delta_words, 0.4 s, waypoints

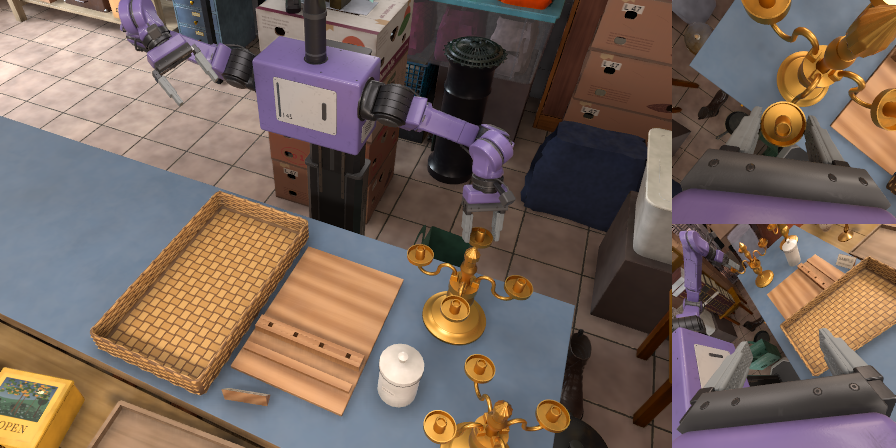R -334 667 1101, 61 66 -45, -73 24 -64, 94. L 350 902 839, 2 94 -34, -100 0 -7, 60. Base. Camera 1101, 0 72 70, 100 -1 0

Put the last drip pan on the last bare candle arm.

R right 0 L right 0 tipaway 0 open 15
